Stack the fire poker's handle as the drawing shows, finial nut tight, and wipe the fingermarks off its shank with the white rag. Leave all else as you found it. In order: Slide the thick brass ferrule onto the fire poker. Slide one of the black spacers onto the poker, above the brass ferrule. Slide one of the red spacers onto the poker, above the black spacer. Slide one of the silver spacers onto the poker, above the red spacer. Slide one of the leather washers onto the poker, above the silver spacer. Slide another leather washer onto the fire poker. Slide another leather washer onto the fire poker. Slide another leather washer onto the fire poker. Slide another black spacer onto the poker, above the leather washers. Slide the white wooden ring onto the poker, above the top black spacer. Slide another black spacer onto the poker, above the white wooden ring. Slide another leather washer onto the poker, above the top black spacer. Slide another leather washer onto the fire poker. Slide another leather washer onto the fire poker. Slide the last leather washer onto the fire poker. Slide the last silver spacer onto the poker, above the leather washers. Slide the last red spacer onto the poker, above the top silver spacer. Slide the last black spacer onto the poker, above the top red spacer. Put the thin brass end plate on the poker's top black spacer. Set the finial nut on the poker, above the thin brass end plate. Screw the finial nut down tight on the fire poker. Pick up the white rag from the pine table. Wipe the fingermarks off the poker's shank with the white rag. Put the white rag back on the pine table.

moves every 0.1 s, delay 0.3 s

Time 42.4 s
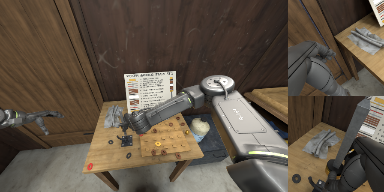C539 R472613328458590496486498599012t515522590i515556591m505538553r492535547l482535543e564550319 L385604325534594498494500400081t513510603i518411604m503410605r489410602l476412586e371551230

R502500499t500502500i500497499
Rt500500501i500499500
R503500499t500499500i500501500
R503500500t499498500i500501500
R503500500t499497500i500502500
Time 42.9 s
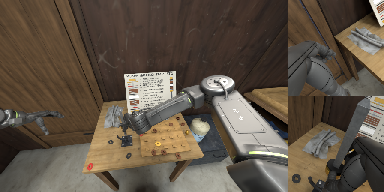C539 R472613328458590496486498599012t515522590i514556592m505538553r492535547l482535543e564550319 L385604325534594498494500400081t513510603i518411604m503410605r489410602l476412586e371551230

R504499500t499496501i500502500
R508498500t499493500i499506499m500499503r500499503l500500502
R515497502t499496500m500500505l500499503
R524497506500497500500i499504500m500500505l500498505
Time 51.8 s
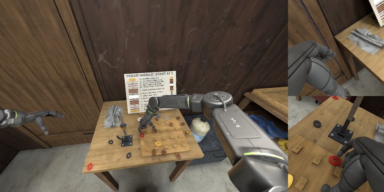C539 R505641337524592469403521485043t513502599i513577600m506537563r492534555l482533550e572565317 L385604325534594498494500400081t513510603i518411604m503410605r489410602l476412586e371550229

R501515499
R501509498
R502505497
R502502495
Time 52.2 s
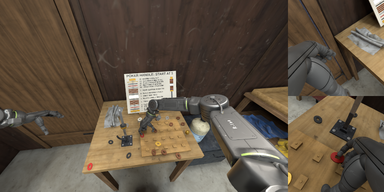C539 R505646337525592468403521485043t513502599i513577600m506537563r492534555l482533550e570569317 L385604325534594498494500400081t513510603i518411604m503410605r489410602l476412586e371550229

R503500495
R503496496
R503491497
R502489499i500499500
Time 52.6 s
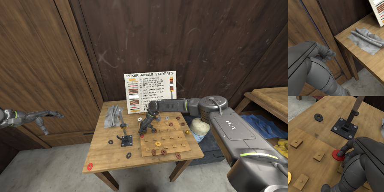C539 R505648336524592469403521485043t513502599i513577600m506537563r492534555l482533550e570570317 L385604325534594498494500400081t513510603i518411604m503410605r489410602l476412586e371550229

R500489499
R498492500499500502500e497495502
R496494501498500504500e495500502
R491496503496500507500
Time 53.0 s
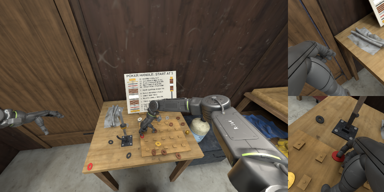C539 R506646336525592469403521485043t513502599i513577600m506537563r492534555l482533550e571569316 L385604325534594498494500400081t513510603i518411604m503410605r489410602l476412586e371550229

R486497505494501510500
R483497506492501513500
R482497506491501514500
R485498505493501512500
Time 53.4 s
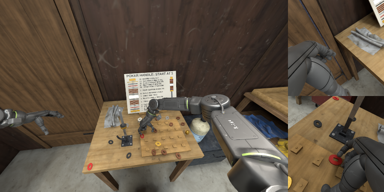C539 R504644336520592466402516485042t513502599i513576600m506537563r492534555l482533550e571568317 L385604325534594498494500400081t513510603i518411604m503410605r489410602l476412586e371550229

R489499503495500509500
hold
hold
hold
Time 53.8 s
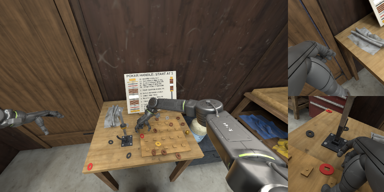C539 R498644338507590458401501485042t513502599i513576600m506537563r492534555l482533550e567574316 L385604325534594498494500400081t513510603i518411604m503410605r489410602l476412586e371550229

hold
R501501499t500503497i500498496
R500503498t500508492i500492491
R500505496t501512493i501489493
R500507495t500503500i500498500m500500499
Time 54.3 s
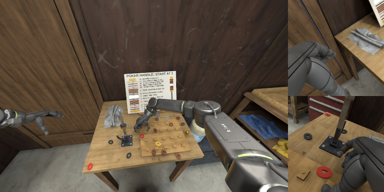C539 R497644338505590456401498485042t513502599i513576600m506537563r492534555l482533550e566576316 L385604325534594498494500400081t513510603i518411604m503410605r489410602l476412586e371550229

R500507495500499500500t500501498i500501499
R501507495t500500499i500499498
R501505496t500499501i501496497r500500499
R501505496t500501501i501494499m500500497r500500498l501500498
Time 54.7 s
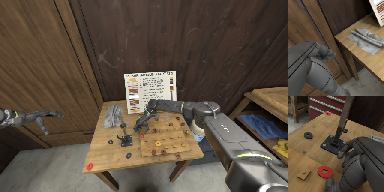C539 R496645338505590456401498485029t513511594i513568594m506537562r492534555l482533550e565577316 L385604325534594498494500400081t513510603i518411604m503410605r489410602l476412586e371550229

R501505496t500500499i500500501m500500501r500500501l501500500
R501506496t500502497i500498500m500499500r499500500
R501508495t500503497i500497499m500500498r500501498l500500498
R502509494t500501499i500499500m500500501r500500501l500500501
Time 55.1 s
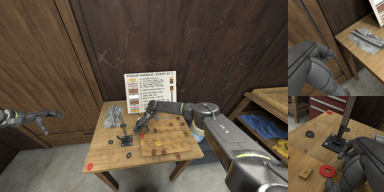C539 R496647337505590456401498484027t513511593i514564591m506537560r492534554l482533549e565578315 L385604325534594498494500400081t513510603i518411604m503410605r489410602l476412586e371550229

R502510494t500502500i500499500m500500501r500500501l500500501
R502510494t501501500i500502501m500500502
R501507495t500501500
R501505497
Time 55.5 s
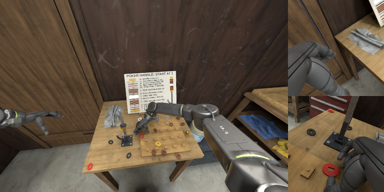C539 R496650335505590456401498484024t513513590i514562591m506537561r492534554l482533549e565580315 L385604325534594498494500400081t513510603i518411604m503410605r489410602l476412586e371550229

R501502498
hold
hold
Rt500504501i500495500
hold
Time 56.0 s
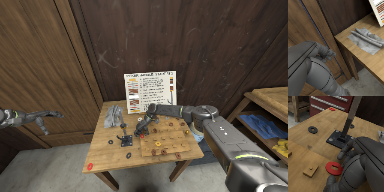C539 R496652334505590456401498484024t514514590i514564592m506537562r492534555l482533550e565581315 L385604325534594498494500400081t513510603i518411604m503410605r489410602l476412586e371550230

Ri500495500
Rt500503500i501495500
Rt500503500i501495500
Rt500504500i501495500
Rt499504500i500495500
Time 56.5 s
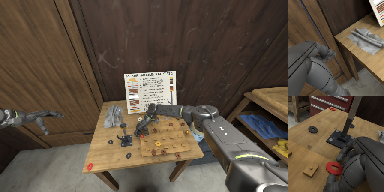C539 R496652334505590457401498484019t514516590i514559592m506537562r492534555l482533550e565581315 L385604325534594498494500400081t513510603i518411604m503410605r489410602l476412586e370550230

Rt499504500i500495500
Rt499501500i500498499
Rt499503499i501496498m500500498r500500498l500500498
R501500499m500500497
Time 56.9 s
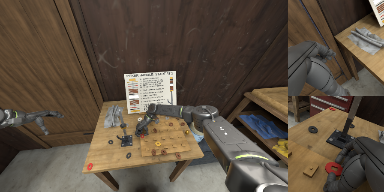C539 R496652334505590456401498484014t515519590i515553592m506537562r492534555l482533550e565581315 L385604325534594498494500400081t513510603i518411604m503410605r489410602l476412586e370550230

R501498499r500500497
R501493499m500500497l501500498
R501487499e503490503
R503483498t499501499i500497498m500500497r500500498l500500498
R507482497r500501498l500501499
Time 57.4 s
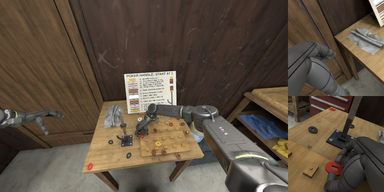C539 R496652334505590456401498484013t515520591i515554592m506537559r492534553l482533548e565581315 L385604325534594498494500400081t513510603i518411604m503410605r489410602l476412586e371550230

R511486495
R515493493m500500501r500501500
R516499493
R513503494
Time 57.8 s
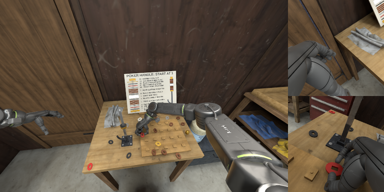C539 R497648334505590457401498484013t514520591i515554592m506537556r492534551l482533546e568578315 L385604325534594498494500400081t513510603i518411604m503410605r489410602l476412586e371550229

R509504496
hold
R503502498
hold
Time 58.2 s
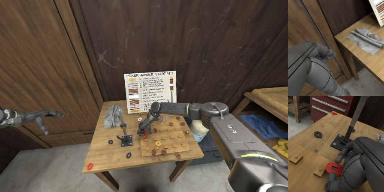C539 R501647332505590457401498484013t514520591i515554592m506537557r492535551l482534546e572577314 L385604325534594498494500400081t513510603i518411604m503410605r489410602l476412586e370550229

hold
hold
R501500497
R502500495499500499500
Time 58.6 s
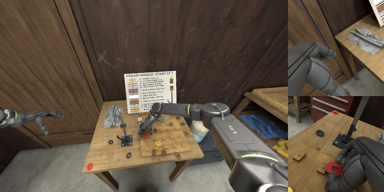C539 R502648331505590456401498484013t514520591i515554592m506537557r492535551l482534546e573577314 L385604325534594498494500400081t513510603i518411604m503410605r489410602l476412586e371550229

R502501491498500498500
R503501488498500497500
R502502487498500497500
R502502488498500497500
R502503491
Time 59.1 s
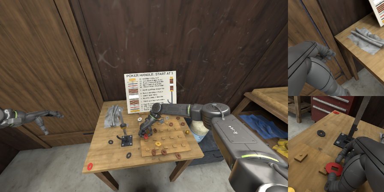C539 R503648330506589456401499484013t514520591i515554592m506537557r492535551l482534546e574577314 L385604325534594498494500400081t513510603i518411604m503410605r489410602l476412586e371550229

R502504495
R501504497
R501503499
hold
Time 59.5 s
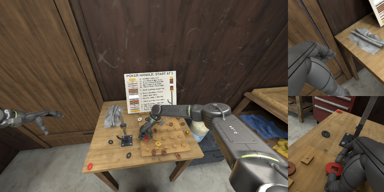C539 R503649327509588454401501484013t514520591i515554592m506537557r492535551l482534546e574577313 L385604325534594498494500400081t513510603i518411604m503410605r489410602l476412586e371550229

hold
hold
Rt500501499i500498500
Ri500499500
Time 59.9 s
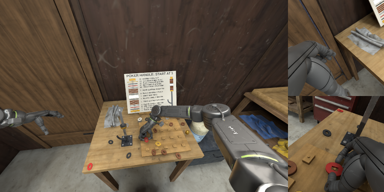C539 R503650326509588453401502484013t514520591i515554592m506537557r492535551l482534546e574578313 L385604325534594498494500400081t513510603i518411604m503410605r489410602l476412586e371550229

Rt500499500i500501500
R501500499t500498500
Rt500497500i500502499
Rt499495500i499507500m500500502r500500501l500500501
Rt499498500m500500503r500499502l500499502
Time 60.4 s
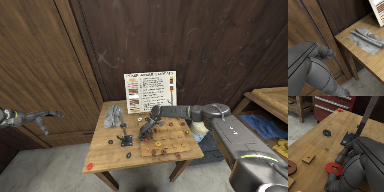C539 R503650326509588453401502484013t514520591i514554592m506537557r492535551l482534546e574578313 L385604325534594498494500400081t513510603i518411604m503410605r489410602l476412586e371550230

Rm500500504r500499504l500499502
Rt500501500r500499503l500499502
R501500499502498502500l500499502
R501501499505495503500m500500501r500500501l500500501
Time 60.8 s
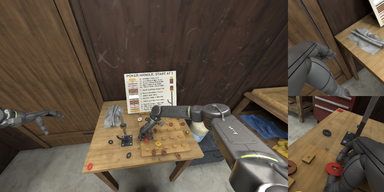C539 R503650326509588453401502484020t513516591i514560592m506537559r492534552l482534547e574578313 L385604325534594498494500400081t513510603i518411604m503410605r489410602l476412586e371550229

R501503498509492505500l501500501e501498500
R501503498510491506500
R501502498508493505500
hold
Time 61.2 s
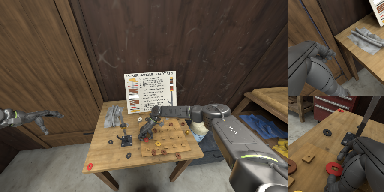C539 R503650326509589455402501482020t513516591i514562592m506537562r492533555l482533549e574578313 L385604325534594498494500400081t513510603i518411604m503410605r489410602l476412586e371550229

hold
hold
hold
Rt501505500i501495500
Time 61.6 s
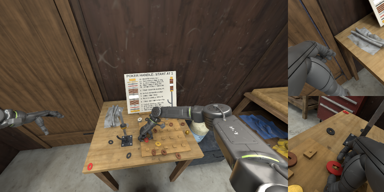C539 R503652326507593464403498474020t513516591i514562592m506537562r492534555l483533550e575578313 L385604325534594498494500400081t513510603i518411604m503410605r489410602l476412586e371550230

hold
Ri501495500
Rt500502500i500495500
Rt500498499i500499499
Rt500501499i501497498m500500499r500500499
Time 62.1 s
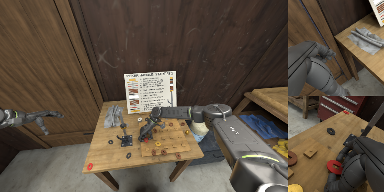C539 R503652326507593465404497474015t514520591i514558592m506537562r492534555l483533550e575578313 L385604325534594498494500400081t513510603i518411604m503410605r489410602l476412586e371550230

Rt500505498i501495497m500500497r500500497l500500498
hold
R501498499t500506499i500494499m500500497
R501496499i501494499m500500497r500500498l501500498
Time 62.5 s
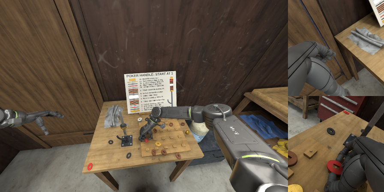C539 R503652326507593465404498474014t514520590i515556591m506537561r492534555l483533550e575578313 L385604325534594498494500400081t513510603i518411604m503410605r489410602l476412586e371550230

R501491499500501500500r500500498
R500484499500503500500t501505498m500500497r500500498l500500498
R499477500500506500500
R497472500500511500500m500500498r500500498l500500498
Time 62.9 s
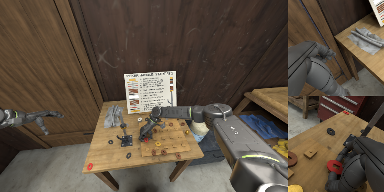C539 R503651326507593465404498474012t514521591i515555592m506537557r492533552l483533547e576577313 L385604325534594498494500400081t513510603i518411604m503410605r489410602l476412586e371550230

R496468501500516500500m500500498
R494466500500521500500e519477497
R493465501500523500500m500501498r500501499l500501499e520474496
R492465501500525501500e518474496
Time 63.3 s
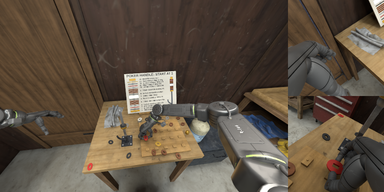C539 R502644326505593464402498481012t515522591i515555592m506537555r492533550l482533545e579574313 L385604325534594498494500400081t513510603i518411604m503410605r489410602l476412586e371550229

R492465501500525501500e516472496
R492465500499525501500i501493497r499501499l500501499
R492465500499525501500
R492465500499525501500
